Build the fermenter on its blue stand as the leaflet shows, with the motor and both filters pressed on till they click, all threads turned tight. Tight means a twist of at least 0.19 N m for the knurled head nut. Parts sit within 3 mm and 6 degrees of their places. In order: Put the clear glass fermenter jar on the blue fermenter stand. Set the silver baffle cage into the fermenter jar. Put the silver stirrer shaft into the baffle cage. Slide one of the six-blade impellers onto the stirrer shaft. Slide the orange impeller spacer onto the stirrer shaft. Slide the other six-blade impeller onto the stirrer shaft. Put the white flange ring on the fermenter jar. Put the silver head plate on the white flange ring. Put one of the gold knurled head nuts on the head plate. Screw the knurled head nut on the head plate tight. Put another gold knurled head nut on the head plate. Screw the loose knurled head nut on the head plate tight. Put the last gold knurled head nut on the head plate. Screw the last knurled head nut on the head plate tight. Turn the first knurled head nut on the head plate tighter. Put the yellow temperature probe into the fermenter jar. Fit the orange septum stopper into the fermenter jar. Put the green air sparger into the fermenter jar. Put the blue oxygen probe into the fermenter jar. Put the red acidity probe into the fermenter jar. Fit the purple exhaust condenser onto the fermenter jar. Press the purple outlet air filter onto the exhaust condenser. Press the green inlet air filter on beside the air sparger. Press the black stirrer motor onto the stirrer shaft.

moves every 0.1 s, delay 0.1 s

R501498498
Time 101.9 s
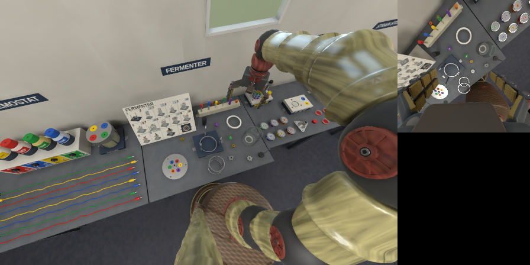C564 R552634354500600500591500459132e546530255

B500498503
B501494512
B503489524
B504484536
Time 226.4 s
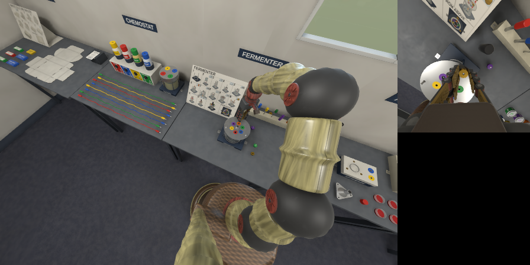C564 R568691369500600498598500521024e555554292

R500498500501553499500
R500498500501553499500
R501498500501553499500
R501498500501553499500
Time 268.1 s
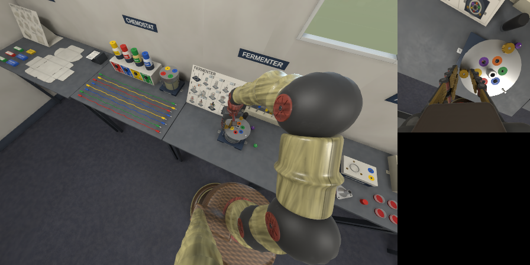C564 R542692353499600499599501514032e544547281

R501498499500443500500
R500498499501443500500
R500499498500443501500
R501498498500444501500
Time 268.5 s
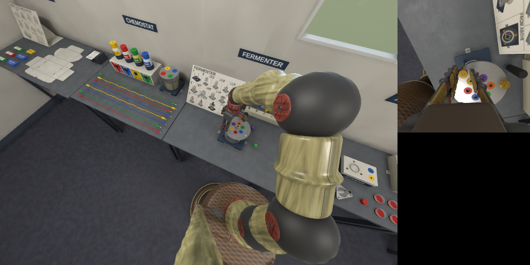C564 R542692353500600499556501583032e543547281

R501498499500444501500
R500498499500443501500
R500499499500443501500
R500498499501444501500
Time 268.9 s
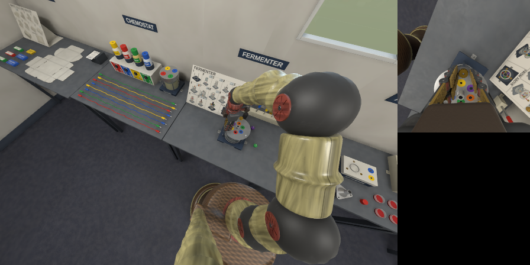C564 R542692353500600498476502597032e543547281

R501498498501444501488
R501498498500443501500
R501499499500447501500
R500499499500466501500
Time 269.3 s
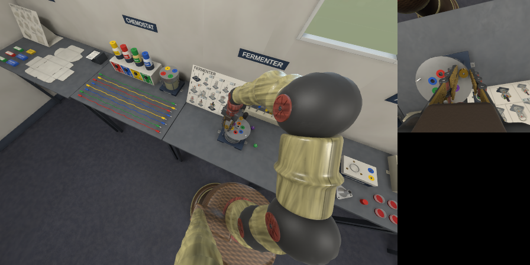C564 R542692353500600499408501538032e543547281

hold
hold
hold
R501498499501500500495
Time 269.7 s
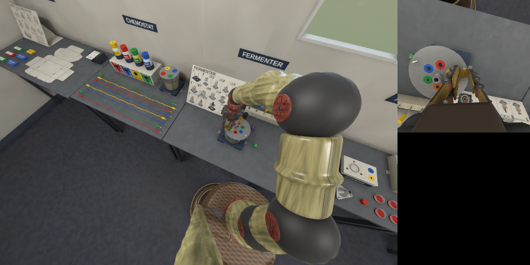C564 R542692353500600499402500519024e543547281

hold
hold
R501498499500522499500
R500498499500544499500
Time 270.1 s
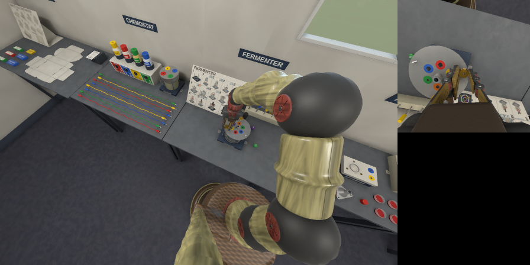C564 R542692353500600499402500519024e544547281

R500498499500552499500
R500498499500552499500
R500498499499553499500
R500498499499553499500
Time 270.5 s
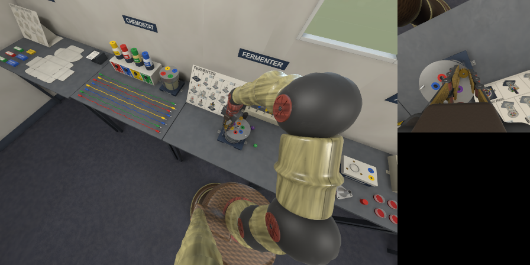C564 R542692353500600500437500578024e543547281

R500498499499553499500
R500498499500553500500
R500498499500553500500
R500498499500553500500
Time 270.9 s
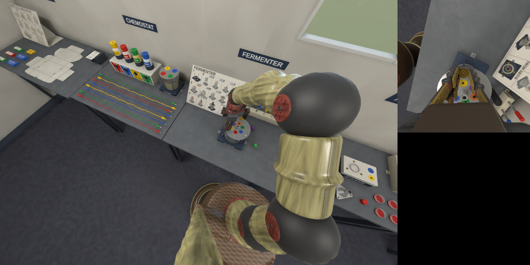C564 R542692353500600499510501599024e543547281

R500498499500553499500
R500498500500553499500
R500498500500553499500
R500498500501553500500
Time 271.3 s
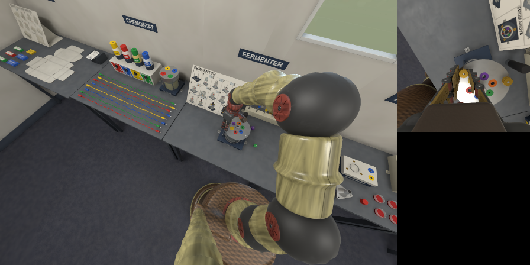C564 R542692353500600498583501556024e543548282

R500498500501553500500
R500498500500553499500
R500498500500553499500
R500498500501553499500
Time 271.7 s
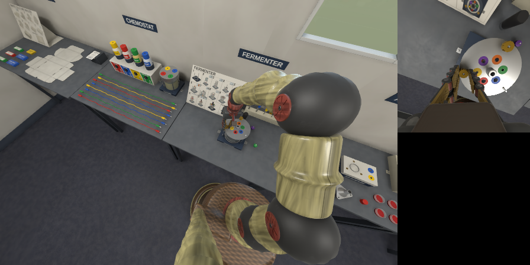C564 R542692353499600498600501491024e544548282

R500498500501553499500
R500497500501553499500
R500497500500553499500
R501497500500553499500
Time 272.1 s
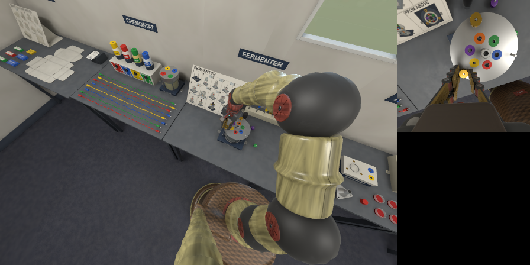C564 R542692353499600499564500423024e544547281

R501497500500553499500
R501497500500553499500
R501497500500553499500
R501497500501553499500
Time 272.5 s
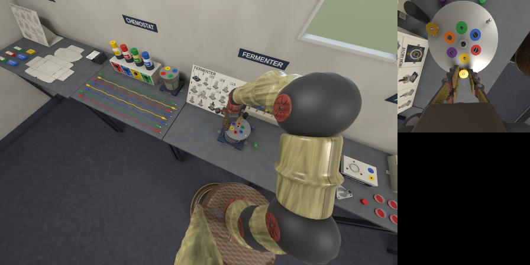C564 R542692353499600499492499400024e544547281

R501497500500553499500
R501497500500553499510
R501497500500553498508
R501497499500546498500
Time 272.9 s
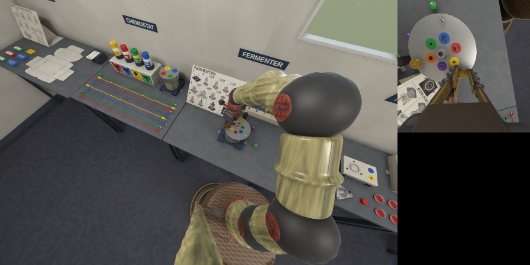C564 R542692353499600499424499435024e544547281

R501497499501508499500
R500499498501468500500
R500499498500447501500
R500498498500443501500
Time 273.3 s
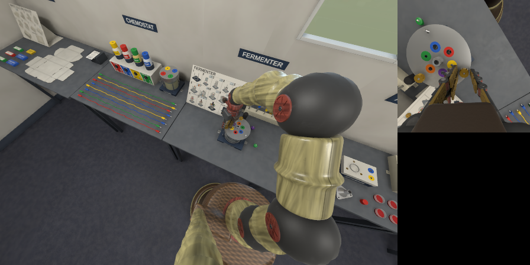C564 R542692353500600500415500448032e543547281

R501498499500443501500
R501498499500443501500
R501499499500443501500
R500499499500444501500
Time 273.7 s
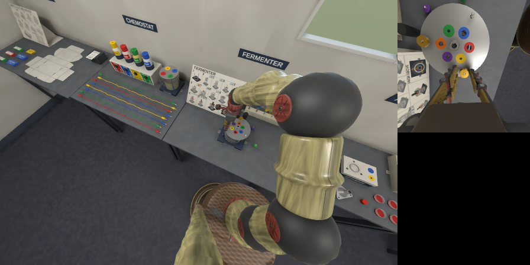C564 R542692353499600499482499402032e544547281

R500498498500444501500
R501498498500443501500
R501498498501443501500
R501499499501443501500
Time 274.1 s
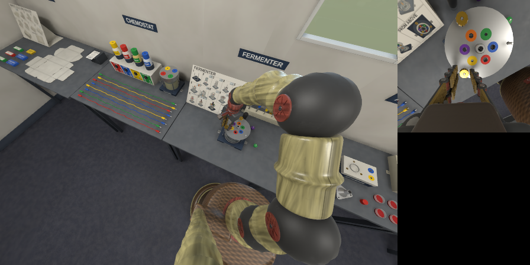C564 R542692353499600499569500428032e544547281

R500498499500443500500
R500498499500444500500
R500498499500444501500
R501499498500443501500
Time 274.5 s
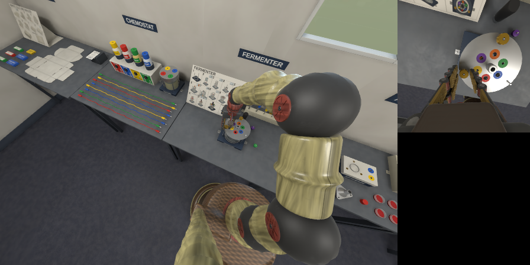C564 R541692353500600499600500492032e543547281

R501499498500443501500
R501498498500443501500
R500498499500444501500
R500498499501444501500
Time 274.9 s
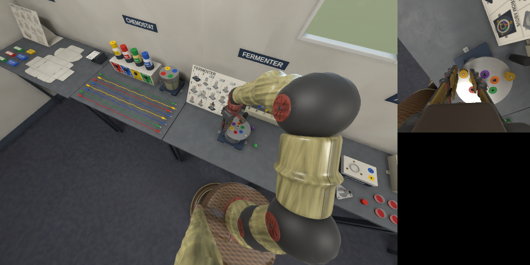C564 R542692353500600498565502576032e544547281

R500499498501443501500
R501498498500443501500
R501498499500443500500
R501498499501443501500
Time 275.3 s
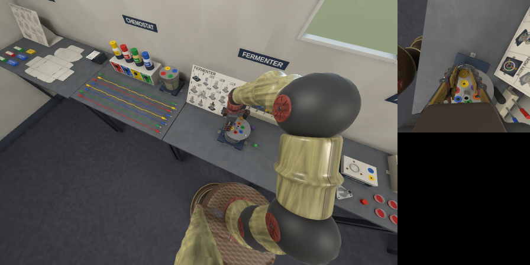C564 R542692353500600499498501600032e544547281

R500499498500444501500
R501498499500444501488
R500498499500443501500
R500498499501447501500
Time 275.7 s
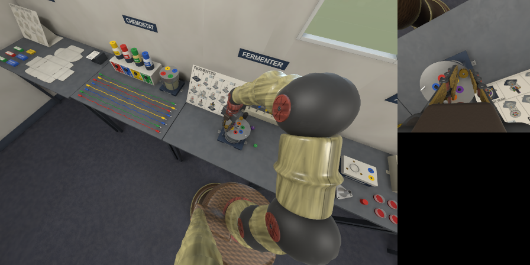C564 R542692353500600499425501566032e543547281

R500499498501467500500
R501498498500488500500
hold
R501498499500500500500
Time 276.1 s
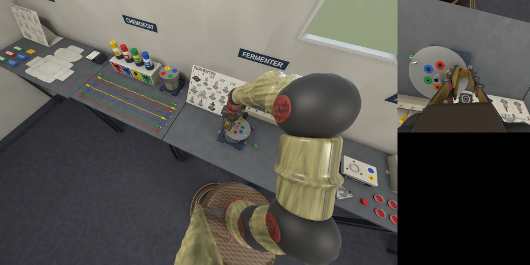C564 R542692353500600499402500521024e543547281

R501498499500500500495
hold
Re499498506
hold
hold
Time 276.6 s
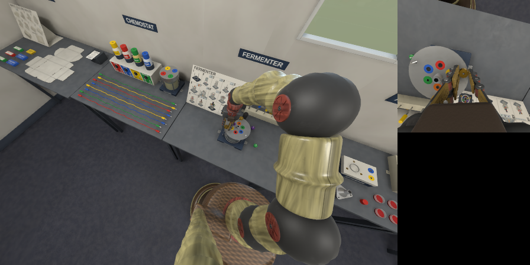C564 R542692353500600499402500520024e544547281

R501498499500523500500
R501498499500546499500
R501498499500556499500
R500498499500557499500
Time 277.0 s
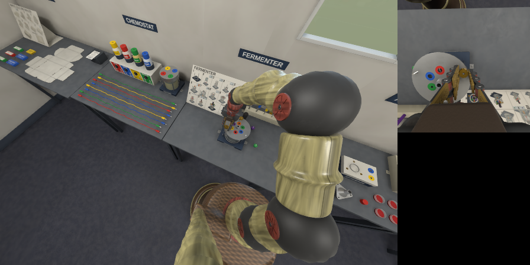C564 R542692353500600499414501551024e544547281

R500498499500557499500
R500498499500556499500
R500498499500556499500
R500498499500557499500
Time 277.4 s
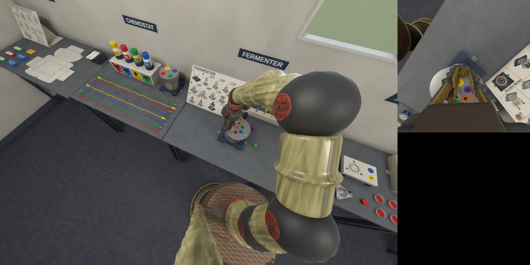C564 R542692353500600499480501598024e543547281

R500498499500557499500
R500498499500557499500
R500498499500557499500
R500498500500557499500
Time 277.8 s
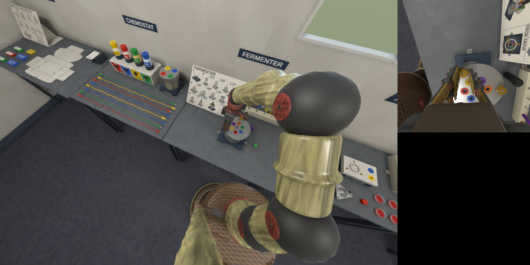C564 R542692353500600498559501581024e543547282

R500498500501556500500
R500498500501556499500
R500498500501557499500
R500498500500557499500
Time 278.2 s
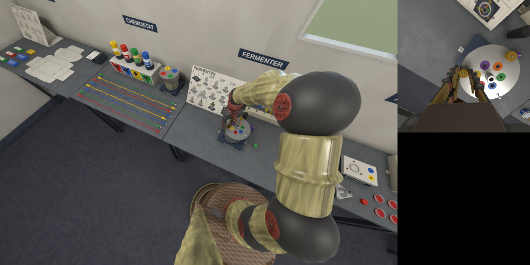C564 R542692353499600498599501511024e544547282

R500498500500557499500
R500498500501557499500
R500498500501556499500
R500498500500556499500
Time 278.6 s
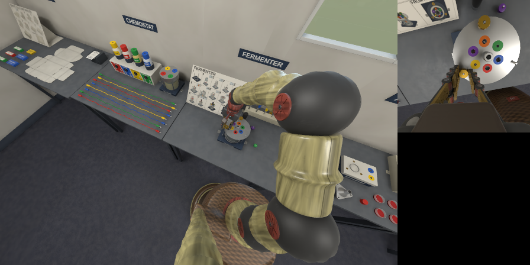C564 R542692353499600499574500433024e544547282

R501498500500557499500
R501498500500557499500
R501498500500557499500
R501498500500556499500
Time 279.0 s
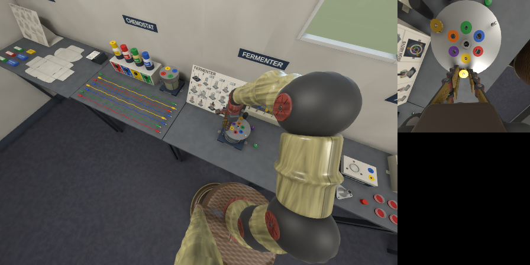C564 R542692353499600499500499400024e544547281

R501498500500556498500
R501498500500557498510
R501498500500557499508
R501498499500549499500
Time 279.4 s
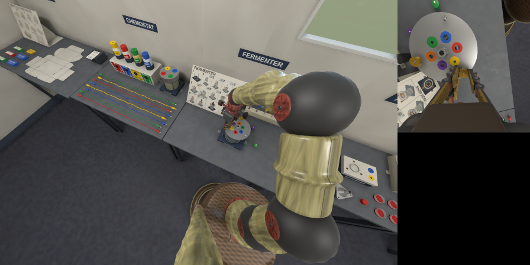C564 R542692353500600499426499432024e544547281

R501497499500511500500
R500498498501471500500
R500498498501451501500
R500499498500446501500
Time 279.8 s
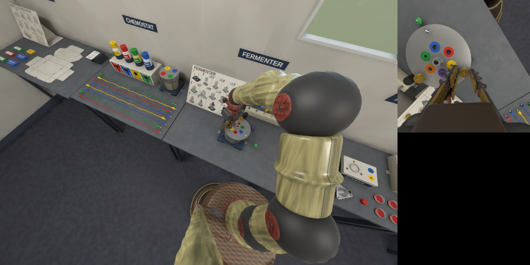C564 R542692353500600500414500448032e543547281

R501498499500446501500
R501499499500446500500
R501498499500446500500
R500498498500446501500
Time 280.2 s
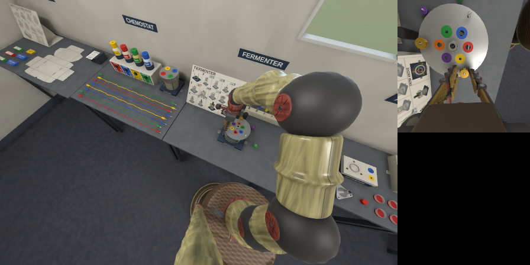C564 R542692353500600499477499403032e544547281

R500498498500446501500
R501498498500446501500
R501498499500446501500
R501498499500447501500
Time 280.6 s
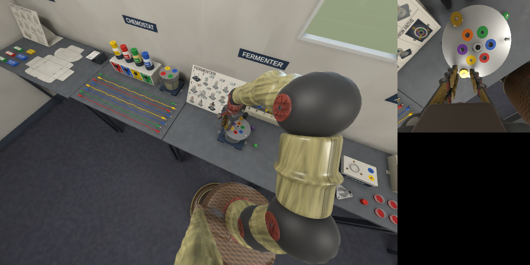C564 R542692353499600499562499421032e544547281

R500499499500447501500
R500499499500446501500
R501498499501446501500
R501498499501446501500
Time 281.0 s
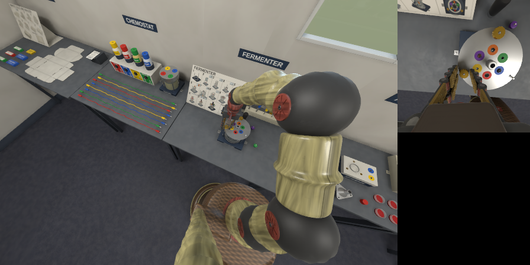C564 R542692353499600498598500478032e544547281

R501498498500446501500
R500499499500446500500
R500499499500446500500
R500498499500446501468
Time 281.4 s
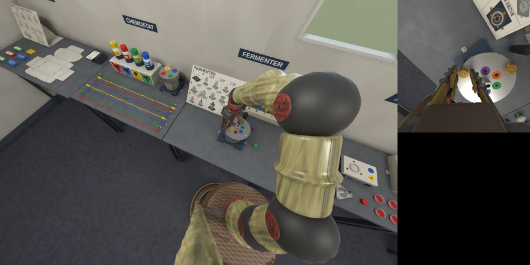C564 R542692353500600499578501563032e543548282

R501498499500447501500
R501498498501450501500
R500498498501468501500
hold
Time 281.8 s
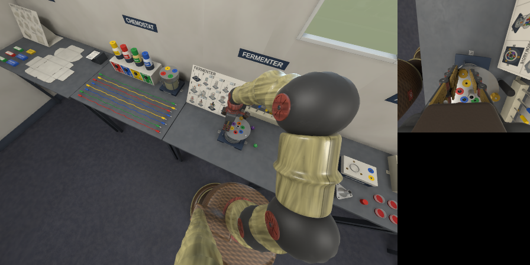C564 R542692353500600499522501598032e543547281

hold
R501499499500500500500
hold
hold
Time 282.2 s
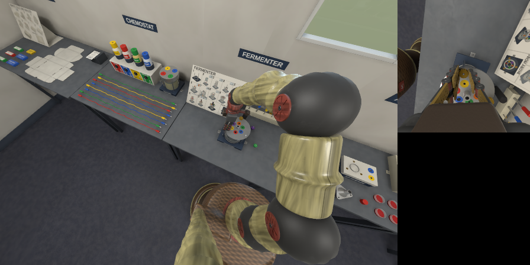C564 R542692353500600499511501599024e544547281

R501499499500520500500
R501499499500540499500
R501499499500549499500
R501499499500550499500
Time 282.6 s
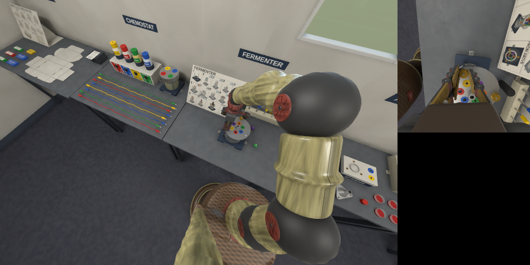C564 R542692353500600499539501592023e544547281

R501499499500549499500
R501499499500549499500
R500499499500549499500
R500499499500549499500
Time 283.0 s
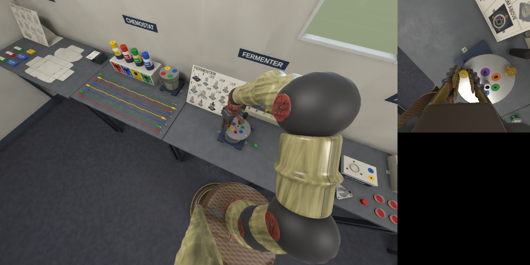C564 R542692353499600499590501543023e544547281

R500499499500549499500
R500499499500550499500
R500499499500550499500
R500499499500548499500
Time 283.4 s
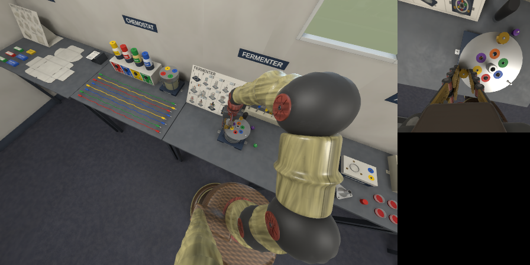C564 R542692353499600499596501472023e544547282

R500499499500539499500
R500498499500531499500
R500498499500527499500
R500498499500526499500
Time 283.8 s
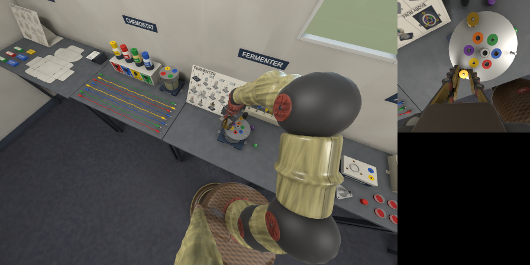C564 R542692353499600499564500423023e544547281

R500498500500526499500
R500498500500526499500
R500498500500525499500
R500498500500525500500
